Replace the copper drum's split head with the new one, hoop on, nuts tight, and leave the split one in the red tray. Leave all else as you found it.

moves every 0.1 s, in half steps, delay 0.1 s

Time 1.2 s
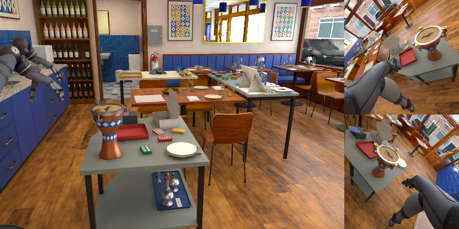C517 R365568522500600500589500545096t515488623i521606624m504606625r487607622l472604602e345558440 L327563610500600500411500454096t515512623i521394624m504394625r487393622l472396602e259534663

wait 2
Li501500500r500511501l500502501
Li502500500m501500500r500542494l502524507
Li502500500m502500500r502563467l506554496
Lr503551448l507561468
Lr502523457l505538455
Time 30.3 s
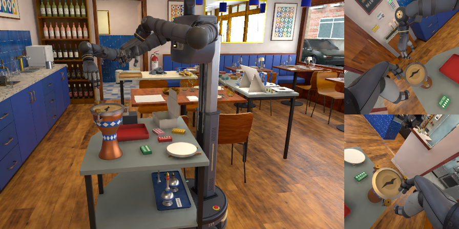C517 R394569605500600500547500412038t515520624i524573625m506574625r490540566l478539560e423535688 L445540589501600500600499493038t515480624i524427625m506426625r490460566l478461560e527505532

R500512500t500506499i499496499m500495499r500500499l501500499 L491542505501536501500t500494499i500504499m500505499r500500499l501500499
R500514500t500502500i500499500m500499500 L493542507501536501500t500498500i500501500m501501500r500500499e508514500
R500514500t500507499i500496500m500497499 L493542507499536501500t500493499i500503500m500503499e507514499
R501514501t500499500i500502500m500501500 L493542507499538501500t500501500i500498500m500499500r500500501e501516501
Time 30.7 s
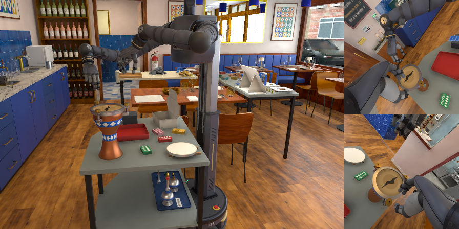C517 R394572605500600500547500412033t515523624i524570625m506571625r490540566l479539559e424536688 L443549590500600500594500466033t515477624i524429625m506429625r490460566l479461559e529509532

R501514501i500502500 L493542507500538500500e497516503
R500514500r500500501 L494542505500536500500
R500512500 L494544505500536500500
R500512500 L493542507500538500500
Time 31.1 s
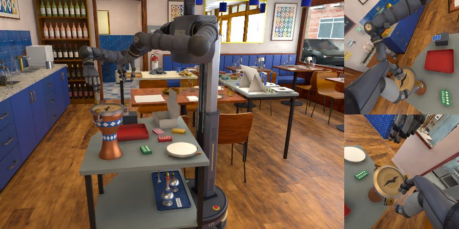C517 R394575605500600500547500412035t515522624i524572625m506572625r490540566l479539559e425537688 L442558591500600500581500442035t515478624i524428625m506428625r490460566l479461559e527513533

R500512500 L493542507500538500500
R500514500 L491542505500538500500
R500514500 L493542507500538500500
R500514500 L493542507500536500500
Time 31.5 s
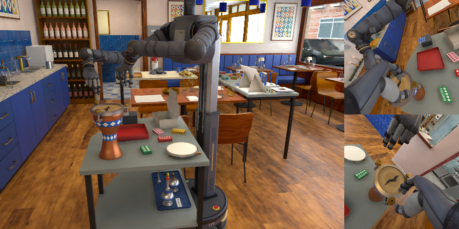C517 R394578605500600500547500412035t515522624i524572625m506572625r490540566l479539559e425538688 L440567593500600500562500421035t515478624i524428625m506428625r490460566l479461559e523518535

R500512500 L493542507500536500500
R501512501 L493542507499538501500
R501514501 L493542507499538501500
R500514500 L494540505500534500500
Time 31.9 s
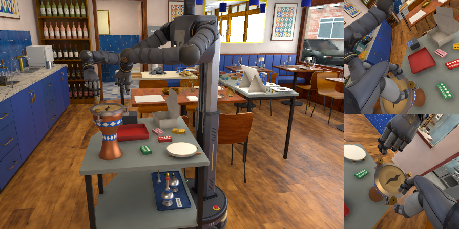C517 R394581606500600500547500412035t515522624i524572625m506572625r490540566l479539559e426539688 L439577594500600500538500407035t515478624i524428625m506428625r490460566l479461559e517523539

R500510500 L494536505500530500500
R500506500 L496526504500524500500
R500506500 L497516503500516500500e484502509
L499508501500508500500
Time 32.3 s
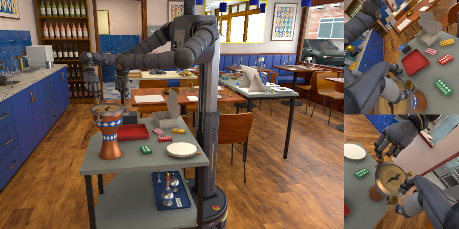C517 R394583605500600500547500412035t515522624i524572625m506572625r490540566l479539559e426539687 L437583595500600500521500402035t515478624i524428625m506428625r490460566l479461559e512526543

L500504500500504500500
hold
hold
hold
R500510503 L501510501
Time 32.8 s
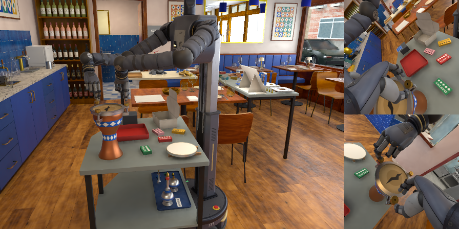C517 R394583605500600500547500412035t515522624i524572625m506572625r490540566l479539559e426539687 L437583595500600500519500402035t515478624i524428625m506428625r490460566l479461559e511526543

R500520503 L501520501
R500528503 L503528503
R501530501t500504500i500496500m500497500 L503530503t500497500i500503500m500503500
R501528501m500496500 L503526500t500496500i500509500m500504500
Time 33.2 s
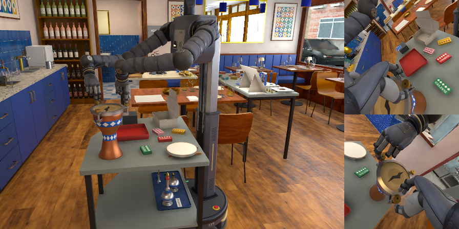C517 R394588606500600500547500412034t515522624i524572625m506571625r490540566l479539559e427541687 L438589595500600500519500402034t515478624i524428625m506429625r490460566l479461559e512528544

R500520500t500504500i500496500m500496500 L500520500m500504500
R500510500t500503500i500496500m500496500 L500512500t500497500i500504500m500504500
Rt500503500i500496500m500496500 Lt500497500i500498500m500504500
Rt500503500i500496500m500496500 Lm500504500
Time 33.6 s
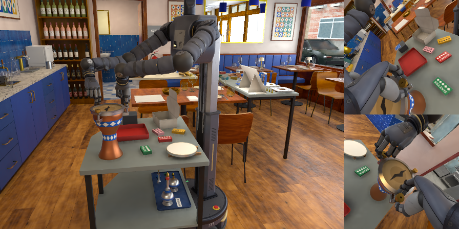C517 R394591606500600500547500412025t515527624i524567625m506567625r490540566l479539559e428542687 L438591595500600500519500402025t515474624i524434625m506433625r490460566l479461559e512530544

Rt500503500i500501500 L500500500499496501500t500497500m500499500
Rt501516495i499492497m500493497r500500498l500500499 L500500500500474500500t500495499i499504499m500503499r500500499
R500500500t503533486i498483494m500486493r500500497l500500498 L501500499500448500500t501483495i498510498m500509497r500500497l500500498
Rt505538481i497479492m499482491l501500497 L503500500500430500500t502480493i498511497m500511496e544486474
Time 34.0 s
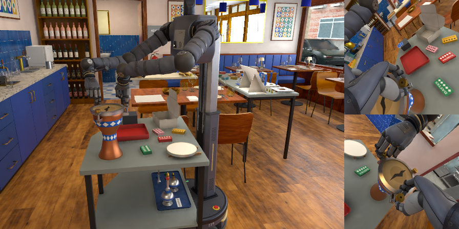C517 R394592606500600500547500412019t515530623i524565625m506564624r490540565l479539558e428542687 L438592595500600500537500407021t515471624i524434625m506435625r490460565l479461559e516530542

Rt504535484i497481493m499483492r500500497 L503500500500422500500t503477492i499512497m500512495r500500497l501500497e545492478
Rt504532486i497482494m499484493r500500497l501501497 L504498502500418500500t503474490i499514496m499513495r500500497e548524494
Rt503529488i497483495m500486494r500500497 L503498503501416501500t504472488i498515495m499514493r500500497l501499498e550562514
Rt503526490i497486496m500488495r500500497l500500498 L503498503501414501500t504470487i497516495m499515493r500500497l500500498e547588533
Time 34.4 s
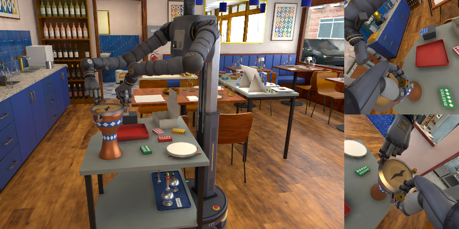C517 R394591606500600500547500412018t515531624i524564625m505563624r490540561l479540555e428542687 L438592595501600500583499444019t514469623i524435625m506436625r490460562l479461556e525534541

Rt502521493i498489497m501491497r500500497l500500498 L503498503500406500500t505469487i497517494m500517493r500500497l500500498e536606557
Rt501517494i498491497m501493497l500500498 L501498501500394500500t505472489i498516495m500515494l500500498
Rt501514496i499492498m500494498r500501498l500501498 L501498501499388501500t504474490i498515495m500514494r500499497l500499498
Rt500511497i499493498m500495498r500501498 L501498501497386500500t504477492i498513496m499512495l500499498
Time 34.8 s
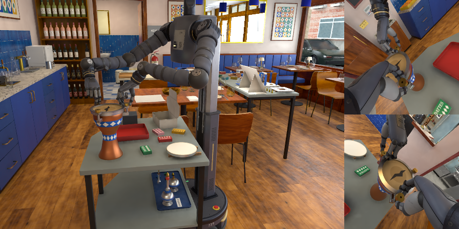C517 R394591606500600500547500412019t516530624i524565625m506564625r490540558l479540552e428542687 L438592596500600501599500515019t515469624i524435625m507436625r490460559l479460553e529553553

Rt500512497l500501499 L499498501499386499500t503480493i499511497m499511496
Rt501514496r500501499l500501499 L499498501500386500500t502483495i499510498m499509497r500499499
Rt501515496i498492498m500494498 L499498501497400500500t501492498i499504499m500504499
Rt501516495r499502499 L499500501499420499500t500499500i499499500m501499500r500500501l500500501
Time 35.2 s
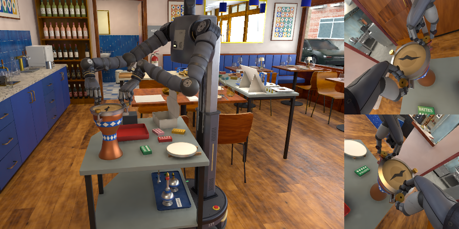C517 R394591606499600500547500412020t515529624i524564625m506564625r490541557l478541551e428542687 L438591596499600501558500581020t515471624i524435625m506437625r490459557l478460552e519565573

Rt501517495 L500500500499468499500t500500499i500497500m501498500r500501501
Rt501516495i498491497m500493497 L503500500499524499500t500501500i500496500m500496500
L503500497499570499500t501502500i500496500m500496500e538478435
L503500497499598499500i500498500
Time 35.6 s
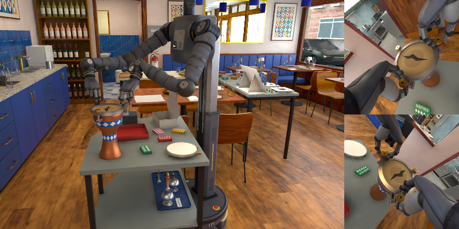C517 R394591606500600500547500412020t515530624i524564625m506564625r490542556l478542551e428542687 L438591596500600500565500576027t515473624i523431625m507432625r490460558l478460553e520564571

L501500499499610499500t500503500r500500501l500501501
Rt501518494i499490497 L501500501501614499500e551440410
Rt502519494m500492497 L501500501501612499500r500500502l500500503
L501500499500610500500
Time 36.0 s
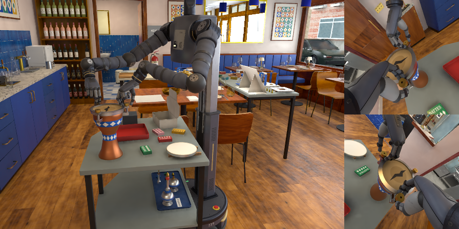C517 R394591606499600500547500412019t515529624i524564625m506564625r490542556l478542551e428542687 L438592596501600499599499515030t515476624i523430625m507431625r490460559l478460553e528556557

L500500500503604500500r500500502l501500503e498426442
Rt501518494 L500500497503596500500r500500502
Rm500493497 L499498496503590500500r500500502l500500502
L499498499500590500500r500500502l500500502
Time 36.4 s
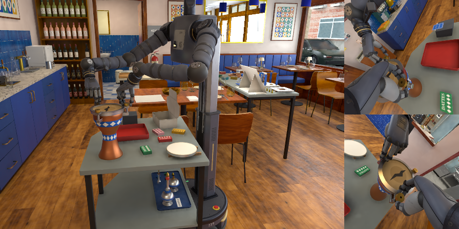C517 R394591606499600500547500412019t515529624i525564625m506563625r490542556l478542551e428542687 L438592595500600499578499437031t515476624i523431625m507431625r490460562l479460557e527539544

L497500500500590500500i500501500m500501500r500500504l500501503
L499500501501584499500t500496500i500505500m500505500
L499498501503574500500
L500498500501534501500t500496500m499500500
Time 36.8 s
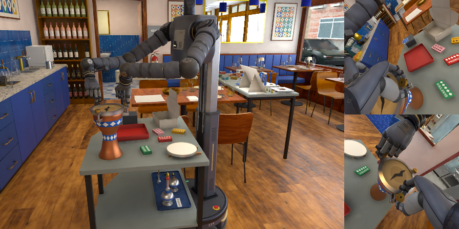C517 R394591606500600500547500412019t515530624i525564625m506564625r490542556l478542551e428542687 L438591595500600500528500404025t515473624i524434626m507434626r490460566l478461560e516537546

L501500499500480500500m500502499
L504500499499436499500t501487496i499507498m499507497r500500498l501499498
L503500500500412500500t502478493i499511497m500512496r500500497e561520487
L501498501500400503500t502485495i499509497m500509496l501500497e567556512
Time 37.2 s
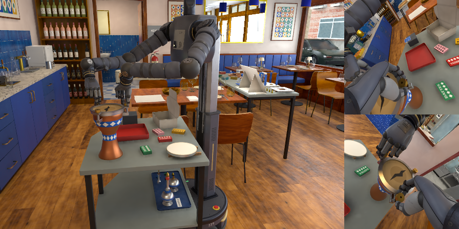C517 R394591606500600500547500412019t515530624i525564625m506564625r490542556l478542551e428542687 L438592595501600500560499420020t515470623i524435625m506435625r491460564l479460558e523539544

L500498503500396503500t502485495m500509496r500500497l501500497e563590545
L501498501500392500500t502484495r500500497e545594564
L501498501500388500500m499508497l500500498
L500498500499386501500r499500497l500500498
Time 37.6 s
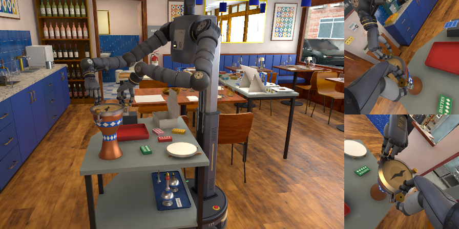C517 R394591606500600500547500412019t515530624i525564625m506564625r490542556l478542551e428542687 L438592596501600501599499486020t515470623i524436625m506435625r491460561l479461555e532556556

L500498500499386501500m500509497l500500498
L500498500499386501500
L500498500497386500500t502485495m500508497r500499498l500499498
L500498500499394499500t501491498i499505499m500505499r500499499l500500499
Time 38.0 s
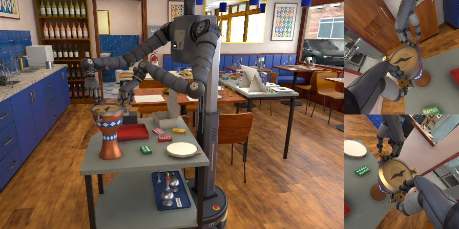C517 R394591606500600500547500412019t516530624i525564625m506564625r490542556l478542551e428542687 L438592596500600501577500564019t515470623i524436625m506436625r490460558l479460553e526569575

L500498503499412499500t500498500i500501500m500501500r500500501l500500501
L501498501497446500500t500501500i500499500m500499500
L501498501497502500500t500502500i500497500m500497500e497498494
L501500499499554499500t500502500e529490446
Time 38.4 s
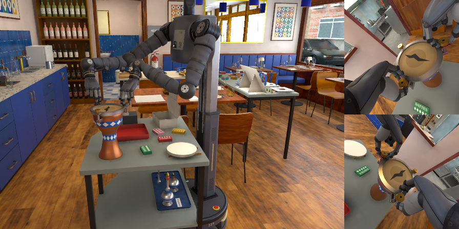C517 R394591606500600500547500412019t516530624i525564625m507564625r490542556l478542551e428542687 L438591596500600500549500587024t515472624i524434625m506434625r490460559l478460554e519571585

Rt502517495i497490497m499492497 L500500497501590499500i500498500
L501500499500606500500
L501498499500612500500e554454399
L501498501500614500500t500501500i500499500m500499500r500500502l501500501
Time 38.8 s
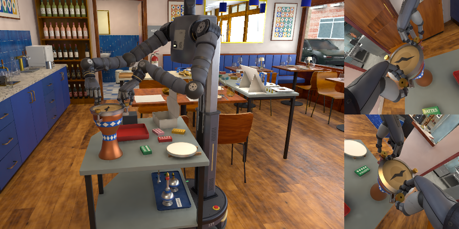C517 R394591606499600500547500412019t516530624i523564625m505563625r490542556l478542551e428542687 L438592595501600499594500533026t515473624i524432625m506432625r490460559l478460554e530565566

L500498500503614500500t500502500l501501502
L500500500503612500500i499499500m500499500l501501503
L499500499501606501500m500499500r500500502
L499498499501600501500r500500502l500500502
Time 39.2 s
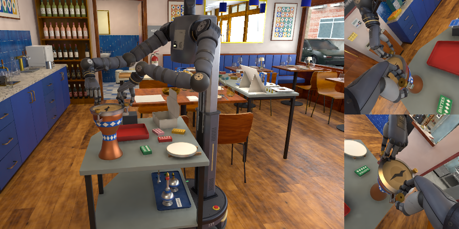C517 R394591606499600500547500412019t516529624i523564625m505563625r490542556l478542551e428542687 L438592595501600499589499455029t515475624i524431625m506431625r490460562l479461557e531551551

L499498499503600500500r500500502
L497498500501602499500t500499500i500502500m500502500r500500504l500500502
L499498501503590500500t500496500i500505500m500505500r500500503
L499498501503572500500
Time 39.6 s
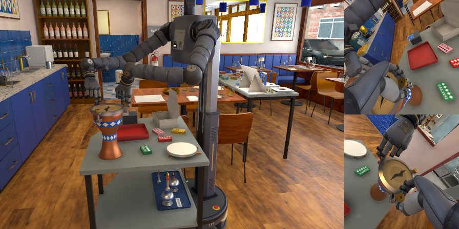C517 R394591606499600500547500412019t516529624i523564625m505563625r490542556l478542551e428542687 L438591595500600499544499410028t515475624i523432625m506432625r490460565l479461559e523545549

L500498500500524500500
L501500501500470500500t501496499i500503499m500502499
L504500499500428500500t502484496i499508498m500507497r500500498l500499498
R500500500500500500500 L503500500500406500500t503475491i498512496m500511495r500500497l501500497e567532499
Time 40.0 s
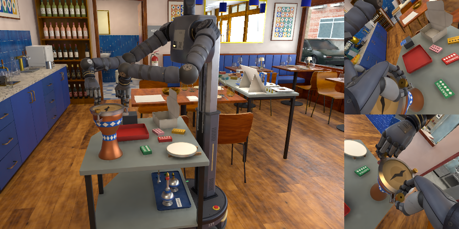C517 R394591606500600500547500412019t516530624i523565625m505563625r490542556l478542551e428542687 L438591595501600500549500413021t514471624i524435625m506435625r490460566l479461559e522545549

R500500500 L503500500499396501500t503477492r500500497l501499497e564548517
L501498501500396503500t503479493i498513496m499512495r500500497l501499498
Rt500518494 L501498501501394501500t503482494i498512497m499512496r500500497l500500498
L500500503500390500500t502484495i498511497m500510497r500500497l500500498
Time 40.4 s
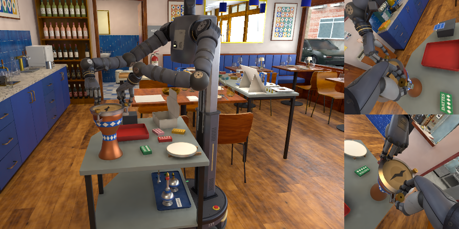C517 R394591606500600500547500412019t516530624i523565625m505563625r490542556l478542551e428542687 L438592595501600500595500470019t515469623i524435625m505435625r490460562l479460555e533555554

L499500501499388501500t502486496i499509497m501508497r500500497l500500498
L501498501499386501500t501489497i499507498m501506498r500499497l500499498
L501498501500386500500t501492498i499506498m500505498l500499498
L499500501500386500500t500493499i499505499m500505499r500499498l500499498
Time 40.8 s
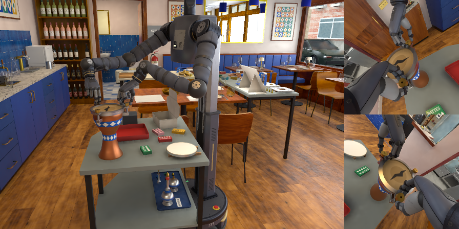C517 R394591606500600500547500412019t516530624i523565625m505563625r490542556l478542551e428542687 L438591596500600501587500550020t515470624i524435625m506435625r490460558l479459553e528567572

L500500500497396500500t500496499i499503499m500502499r500500499l500500499
L501500501497414500500t500499500i500499500m500499500r500501501l500501501
L501500501499442499500t500500499i500498500m500498500
L501500501499474499500t500502500i500497500m500497500
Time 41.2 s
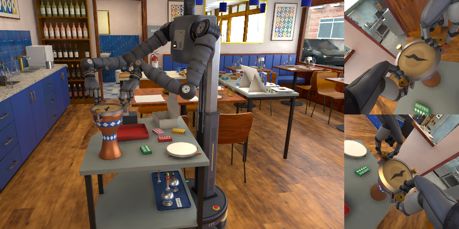C517 R394591606500600500547500412019t516530624i523565625m505563625r490542556l478542551e428542687 L438591596500600500541500591023t515471624i524433626m506434625r491460558l478460553e518572589

Lt500503500i500497500m500497500
hold
Lt500502500i500499500m500498500r500500502l500500502
L500500500500514500500t500502500l500500503
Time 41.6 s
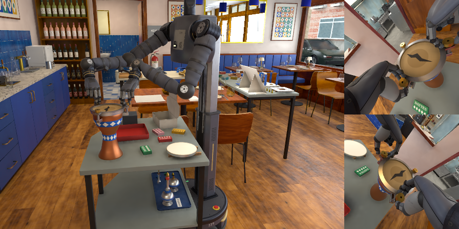C517 R394591606500600500547500412019t515530624i523565625m505563625r490542556l478542551e428542687 L438591596500600500539500592029t515474624i524430625m507431625r491460559l478460553e518572590

L500500500500540500500r500499504l500500503
L501500499500570500500r500499504l500500503e541490433
L500500497500594500500i499500500
L500498497500608500500r499500503l501501503
